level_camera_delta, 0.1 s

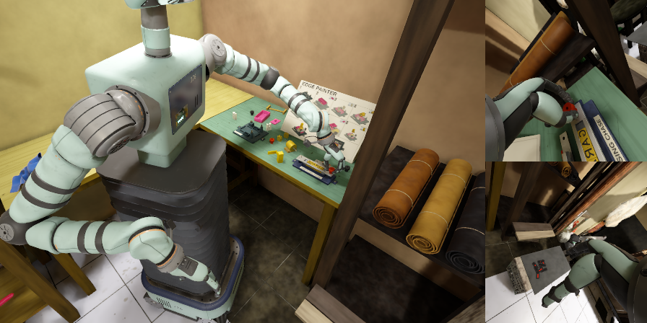R -110 660 307, 0 100 0, 95 0 -30, 81, tips 13 -10 103, 18 89 104, 3 90 105. L 344 671 755, -1 100 1, -82 -1 58, 12, tips 15 -27 104, 20 -51 105, 4 -53 104. Base. Camera 725, 0 64 77, 100 0 0

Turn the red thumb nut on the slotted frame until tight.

R500500500 L501500502499546500488t500477490i498512496m500511496 B500500500
